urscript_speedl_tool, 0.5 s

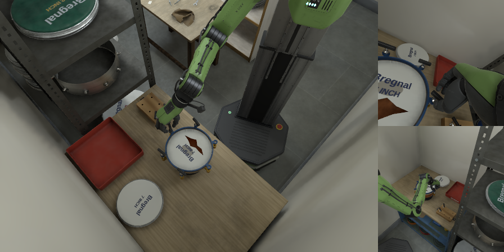R -76 941 477, 0 100 0, -89 0 -46, 22, tips 15 28 125, 24 65 126, 7 65 125, -10 40 66. Base. Camera 1116, 0 89 46, 100 0 0

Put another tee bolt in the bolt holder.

speedl(in_tool([-0.001, 0.001, 0.001, 0.00, 0.00, 0.00]), a=5)
rq_move(219)
set_thumb([0.000, 0.012, 0.000])
set_index([0.000, -0.014, 0.000])
set_middle([0.000, -0.009, 0.000])
set_ring([0.000, 0.000, 0.000])
set_base([0.000, 0.000, 0.000])
